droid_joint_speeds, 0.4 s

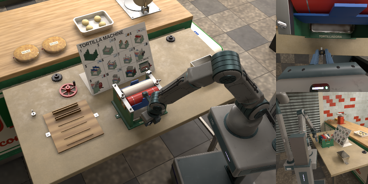R joints -14 32 -28 122 12 23 46, 493 -111 901, 8 -19 -98, -92 -40 0, 20. Torso joints 545. Base. Camera 758 671 2103, -16 -63 -76, -98 20 4

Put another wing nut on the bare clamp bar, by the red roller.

[0.14, -0.25, 0.04, -0.33, -0.19, 0.45, -0.40, 1.00, 0.000, 0.000, 0.000, 0.000]
